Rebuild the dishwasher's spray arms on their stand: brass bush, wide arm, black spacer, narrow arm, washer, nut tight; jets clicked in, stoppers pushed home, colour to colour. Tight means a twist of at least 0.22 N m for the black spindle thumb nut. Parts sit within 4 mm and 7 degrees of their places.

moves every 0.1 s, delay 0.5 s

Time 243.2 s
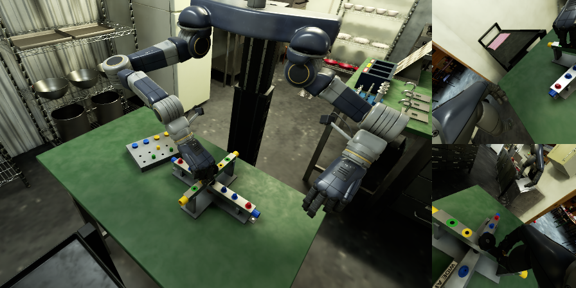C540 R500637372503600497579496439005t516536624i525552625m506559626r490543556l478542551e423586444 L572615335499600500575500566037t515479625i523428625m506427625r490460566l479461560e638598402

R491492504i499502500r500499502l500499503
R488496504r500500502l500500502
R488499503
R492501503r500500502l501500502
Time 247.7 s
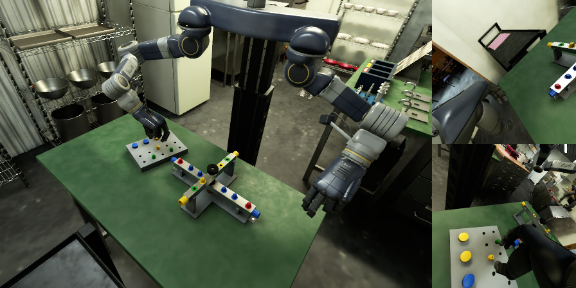C540 R452644428501600499599499486034t515523624i523571626m507571626r490540566l479539560e416592504 L571615335499600500575500566037t515479625i523428625m506427625r490460566l479461560e638598402

hold
hold
R501500500
hold
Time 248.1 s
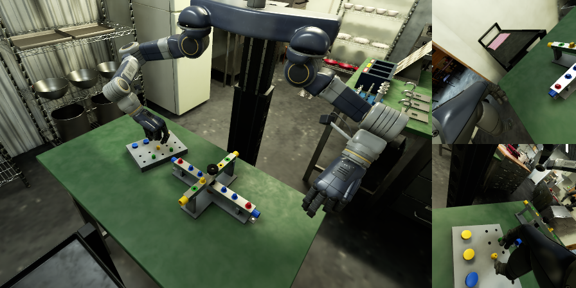C540 R452647429500600500599500486034t515523624i523571626m507571626r490540566l479539560e417593504 L571615335499600500575500566037t515479625i523428625m506427625r490460566l479461560e638598402

hold
R500500501
hold
R500501501t500504500i500495500m500495500
R500508501i500494500m500494500
R500515501t500504500i500494500m500494500
R500517501t500504500i500494500m500494500
R500515502500499500500t499504500i500494500m500494500
R500511502t499504500i500493499m500494499e500501498
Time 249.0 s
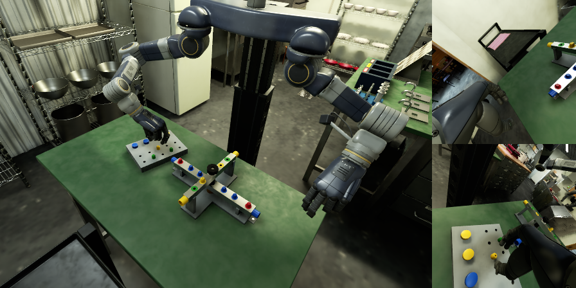C540 R452647428500600500599500486032t515523624i523570626m507570626r490540566l479539560e417593504 L571615335499600500575500566037t515479625i523428625m506427625r490460566l479461560e638598402

R501507501t500504500i500493499m500494499
Rt500505500i500494500m500494500
Rt500505500m500495500
Rt500501500i500499500m500499500
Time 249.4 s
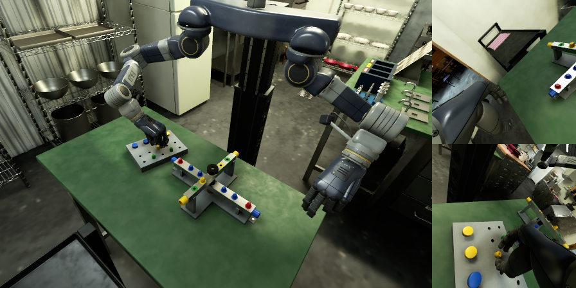C540 R452654429500600500599500487018t515529624i523562626m507562626r490540566l479539560e418597504 L571615335499600500575500566037t515479625i523428625m506427625r490460566l479461560e638598402

R499500501t501509497i499496498m499496497r500500499l500500499
Rt502517494i498492496m499492495r500500497l501500497
Rt502522491i497489495m499489494
Rr500500497l501501497
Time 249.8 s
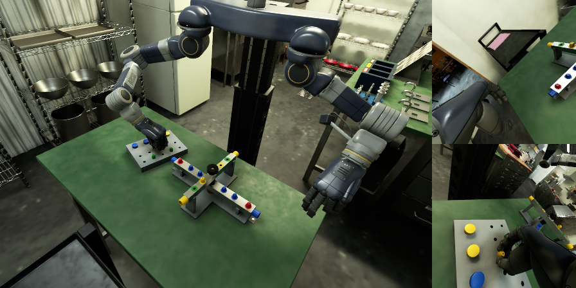C540 R452656429500600500599500487008t515533625i524555626m507557626r490540566l479539560e418597504 L571615335499600500575500566037t515479625i523428625m506427625r490460566l479461560e638598402

Ri498488496m499489495r500500497l501500497
Rr500500497l500500498
Rt500513496i498491497m500492497r500500497l500500498
Rm500492496r500500497l500500498
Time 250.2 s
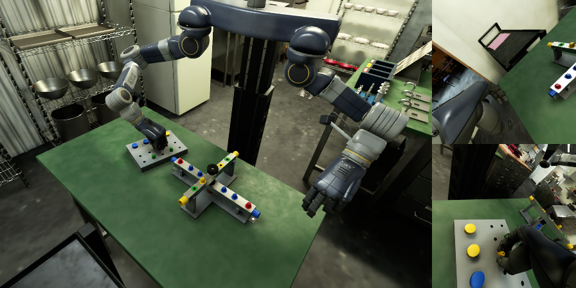C540 R452656429500600500599500487005t516535624i523555625m506556625r490540563l479539557e418597504 L571615335499600500575500566037t515479625i523428625m506427625r490460566l479461560e638598402

R500497500l500501498
R500494500t501515495m500491496r500501498l500501498
R501487500500501500500
R504481498501501500500t501518494i498491496m500490496l500501499
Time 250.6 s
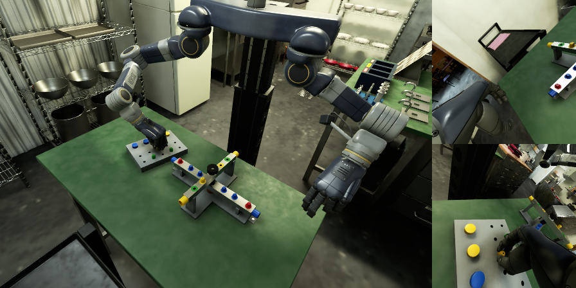C540 R452656429500600500599500487005t515536624i524554626m505556625r490540560l479540554e418597504 L571615335499600500575500566037t515479625i523428625m506427625r490460566l479461560e638598402

R514477493502501499500t501514495i499492497m500492496r499501499l500501499
R525476486503503498500e492493479
R533477480504504498500i499493497r499502499e491492470
R538479477504505497500t501515495i498493497e494495462
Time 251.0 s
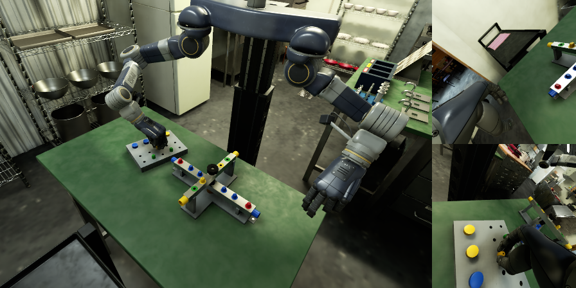C540 R452653428500600500599500487005t515535624i523554626m506556625r491541557l479541552e417596504 L571615335499600500575500566037t515479625i523428625m506427625r490460566l479461560e638598402

R541480475504505497500e496497460
R542481475504505496500t502518494i498492497m499490495e499497456
R543483475504506496500t502519493e502497455
R543486474504506496500t502521492i497490496m499489494e505497455
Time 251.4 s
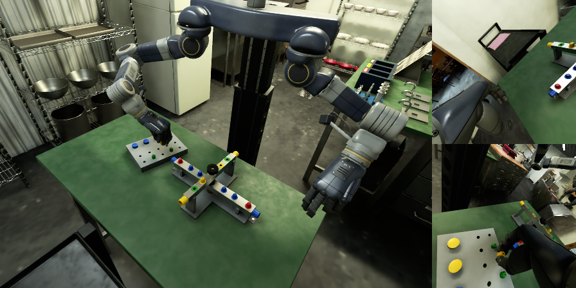C540 R462643422503600505598498483005t515535624i524553625m507556625r490542556l478542551e414592495 L571615335499600500575500566037t515479625i523428625m506427625r490460566l479461560e638598402

R544489473504506496500e509498454
R544491473504506496500m498488494e513500455
R542494475504505496500e516502458
R539497477504505496500e517502463
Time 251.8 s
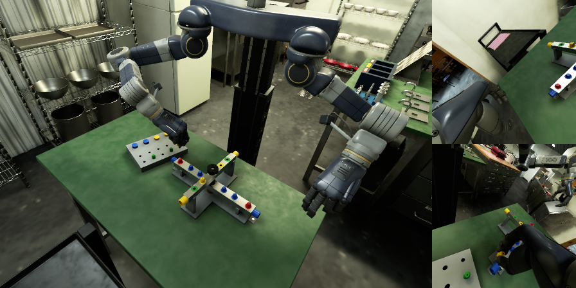C540 R478635412508599510597495476005t515535624i524553625m507556625r490543556l478542551e413591480 L571615335499600500575500566037t515479625i523428625m506427625r490460566l479461560e638598402

R533500480503505496500e516501470
R527502484502504497500
R517505491
R509507496500501499500
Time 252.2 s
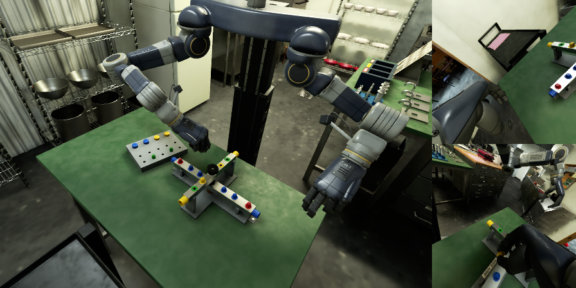C540 R500631398515597517594492466005t515535624i523554625m505556625r490543556l478542551e419590455 L571615335499600500575500566037t515479625i523428625m506427625r490460566l479461560e638598402

R503507499
R500505501
hold
R499501501
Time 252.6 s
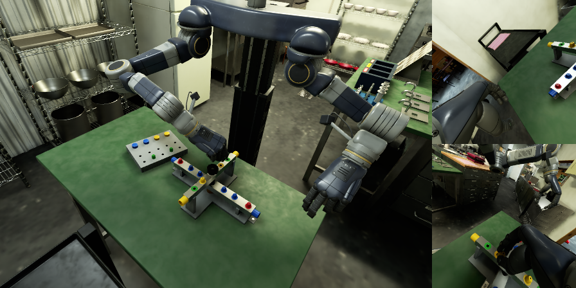C540 R512631391520596521591490461004t515535624i523554625m505555625r490543556l478542551e424590445 L572615335499600500575500566037t515479625i523428625m506427625r490460566l479461560e638598402

hold
hold
R500499502
hold
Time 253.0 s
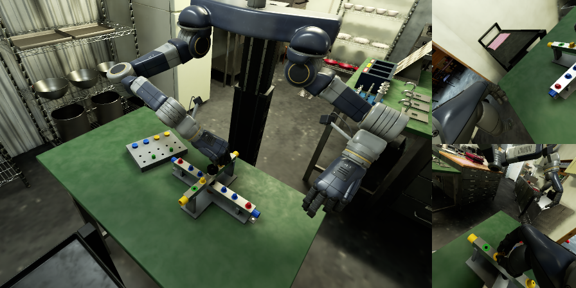C540 R514634390520596521591489460004t515535624i523554625m505555625r490543556l478542551e426592444 L571615335499600500575500566037t515479625i523428625m506427625r490460566l479461560e638598402

hold
hold
R499499502
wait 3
R500501502500501500500
R501503502
R501504502
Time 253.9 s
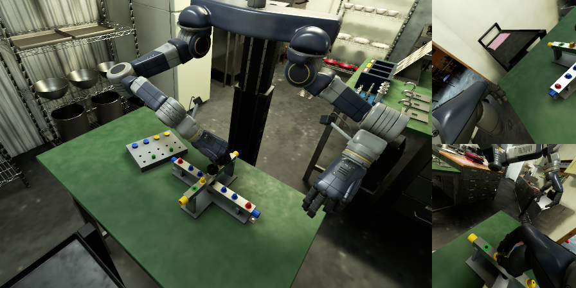C540 R514634390520596520591489460004t515535624i523554625m505555625r490543556l478542551e426592444 L572615335499600500575500566037t515479625i523428625m506427625r490460566l479461560e638598402

R500504501
R499502500499500500500
R499501500497500502500t501520492i498489495
R500500503493500505500
R502500505489500509500e494484499
